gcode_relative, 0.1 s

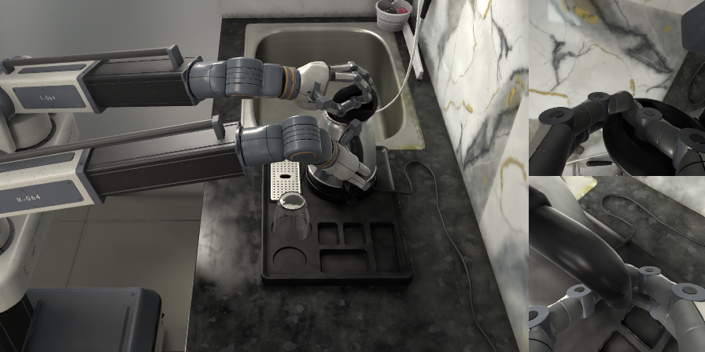R 826 -86 148, 50 44 -75, 67 -74 1, 12, tips 0 -17 144, 12 8 146, -12 18 146. L 833 -27 304, 93 23 -30, -26 -17 -95, 1, tips 0 13 145, 12 5 141, -12 -14 148. Camera 657 -992 1008, -1 72 -69, 100 1 -2

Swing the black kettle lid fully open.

T1 G91 G1 X0.0 Y0.0 Z0.0 A0.0 B0.0 C0.0 S0.0
T2 G91 G1 X-1.0 Y-3.9 Z3.1 A0.0 B0.0 C0.0 S4.1
T2 M100 (thumb) 0.0 2.3 0.4
T2 M100 (index) 0.0 -2.2 0.3
T2 M100 (middle) 0.0 -1.6 0.4
